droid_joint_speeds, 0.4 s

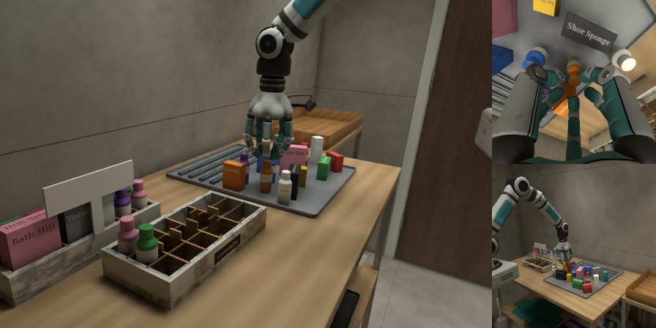R joints 8 36 101 0 43 -73, 598 -78 110, 0 0 -100, 43 90 0, 32, tips 0 -24 146, 22 -7 147, 14 19 146, -14 19 147, -23 -7 147. Torso joints 721. Base. Camera 377 707 354, 32 -89 -32, -94 -35 5

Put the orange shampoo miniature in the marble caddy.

[0.00, 0.10, 0.01, 0.00, -0.10, 0.00, 0.80, 0.000, 0.000, 0.000, 0.000, 0.000, 0.000, 0.000, 0.000, 0.000, 0.000, 0.000, 0.000, 0.000, 0.000, 0.000, 0.000, 0.000, 0.000, 0.000]
